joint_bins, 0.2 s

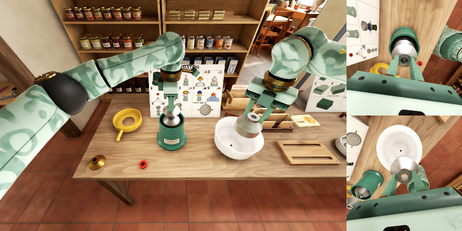R joints 104 57 -88 110 -123 117 54, 458 -274 262, 0 1 -100, -64 -77 0, 39. L joints 94 5 -80 67 125 -121 12, 546 8 234, -1 1 -100, -100 0 1, 29. Torso joints 321. Base. Head 0 46. Camera 153 0 579, 70 0 -72, 0 -100 0

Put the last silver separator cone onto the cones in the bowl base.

128 128 128 128 128 128 128 0 127 128 128 128 127 128 128 42 128 128 128 128 128 128
